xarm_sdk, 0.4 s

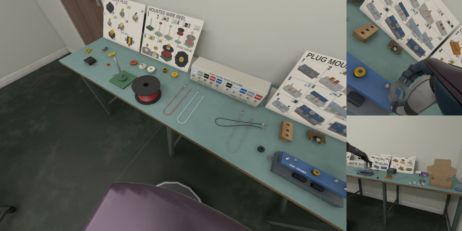R 389 -505 120, 0 -1 -100, 97 -25 1, 36, tips 13 13 104, 20 62 105, 5 61 105, -9 36 47, -18 35 43. Base. Camera 115 27 600, 51 22 -83, 40 -92 0
arm.set_servo_cartesian([389.3, -505.1, 120.2, 179.6, 0.3, 75.7])
arm.set_gripper_position(376)
arm.move_thumb(12.8, 12.9, 104.4)
arm.move_index(20.3, 61.7, 105.5)
arm.move_middle(4.9, 60.7, 105.0)
arm.move_ring(-8.6, 35.9, 46.9)
arm.move_little(-18.2, 34.9, 42.6)
base.move(0.0, 0.0, 0.0)

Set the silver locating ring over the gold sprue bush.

arm.set_servo_cartesian([388.7, -505.7, 119.9, 179.7, 0.1, 75.6])
arm.set_gripper_position(223)
arm.move_thumb(13.5, 28.8, 101.5)
arm.move_index(19.2, 54.5, 104.0)
arm.move_middle(4.9, 53.4, 102.8)
arm.move_ring(-8.7, 36.1, 46.6)
arm.move_little(-17.7, 34.5, 42.9)
base.move(-11.6, 51.9, 4.2)
